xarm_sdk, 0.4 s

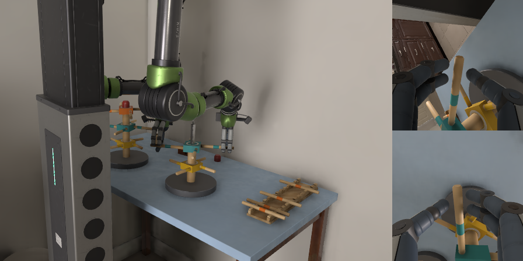R 436 -87 168, 7 5 -100, -72 -69 -9, 23, tips 0 -20 145, 12 20 147, -12 20 146. L 235 81 164, -56 -52 -64, 47 44 -77, 23, tips 0 21 145, 12 -20 147, -12 -20 147. Base. Camera -514 -1011 582, 63 73 -26, 76 -64 4
right.set_servo_cartesian([435.9, -87.2, 167.6, -175.1, -0.3, -46.3])
right.set_gripper_position(153)
right.move_thumb(0.0, -20.3, 145.1)
right.move_index(11.5, 19.5, 146.8)
right.move_middle(-11.5, 19.5, 146.5)
left.set_servo_cartesian([234.8, 81.0, 164.0, -129.9, -0.5, 133.0])
left.set_gripper_position(157)
left.move_thumb(0.0, 20.6, 145.3)
left.move_index(11.5, -19.9, 146.6)
left.move_middle(-11.5, -19.7, 146.6)
base.move(0.0, 0.0, 0.0)

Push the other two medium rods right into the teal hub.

right.set_servo_cartesian([450.0, -128.1, 166.2, -180.1, 0.1, -46.3])
right.set_gripper_position(157)
right.move_thumb(0.0, -20.6, 145.2)
right.move_index(11.5, 19.2, 147.0)
right.move_middle(-11.5, 19.0, 146.5)
left.set_servo_cartesian([200.3, 101.3, 177.8, -129.7, -0.2, 133.7])
left.set_gripper_position(158)
left.move_thumb(0.0, 20.2, 144.7)
left.move_index(11.5, -20.3, 146.1)
left.move_middle(-11.5, -19.4, 146.7)
base.move(0.1, -0.1, 0.0)
